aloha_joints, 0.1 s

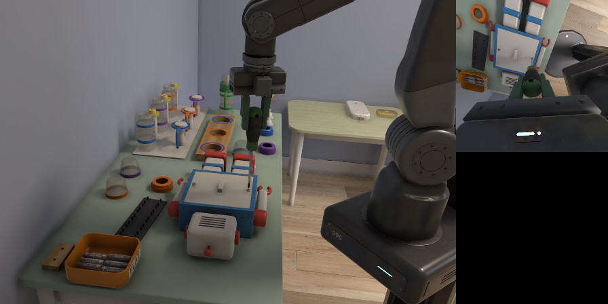R joints 38 12 106 0 62 -110, 285 -260 255, 0 0 -100, -95 32 0, 31. Torso joints 430. Base. Camera 776 386 585, -49 -75 -45, -85 53 4
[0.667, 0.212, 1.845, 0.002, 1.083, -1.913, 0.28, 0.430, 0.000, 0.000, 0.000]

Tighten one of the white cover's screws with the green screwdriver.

[0.666, 0.225, 1.858, 0.002, 1.057, -1.790, 0.19, 0.430, 0.000, 0.000, 0.000]
